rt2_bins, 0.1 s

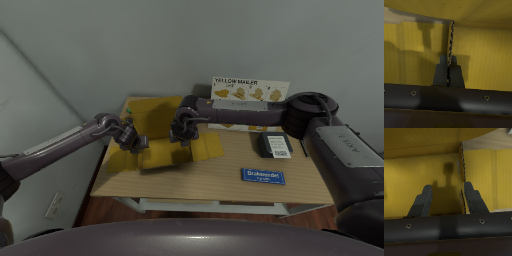R 500 40 112, 39 7 -92, 16 -99 -1, 50. L 492 249 37, 27 4 -96, 13 -99 0, 2. Base. Head 0 54. Camera 125 1 718, 58 0 -81, 0 -100 0

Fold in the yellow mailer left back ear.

0 125 121 118 128 127 128 139 128 128 128 128 128 128 254 128 128 128 128 128
